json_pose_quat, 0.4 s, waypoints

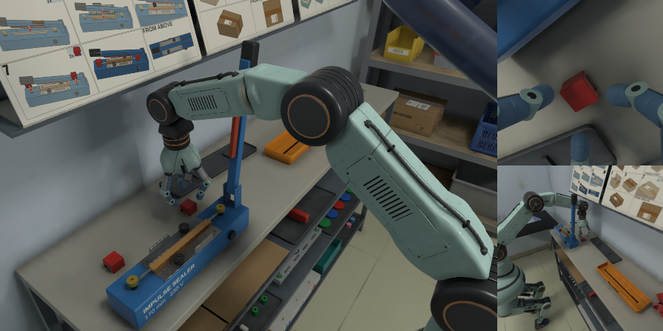R 591 -8 904, -1 -6 -100, 91 42 -4, 52, tips 0 -34 146, 30 17 146, -30 17 147. Base. Camera 51 498 1489, 47 -68 -57, -82 -58 1
{"arm": {"position": [0.591, -0.008, 0.904], "rotation": [0.011, 0.539, 0.842, -0.028], "gripper": 0.052, "thumb": [0.000, -0.034, 0.146], "index": [0.030, 0.017, 0.146], "middle": [-0.030, 0.017, 0.147]}, "base": [0.000, 0.000, 0.000]}

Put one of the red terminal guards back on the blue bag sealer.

{"arm": {"position": [0.593, -0.011, 0.896], "rotation": [0.010, 0.502, 0.864, -0.028], "middle": [-0.030, 0.017, 0.146]}}
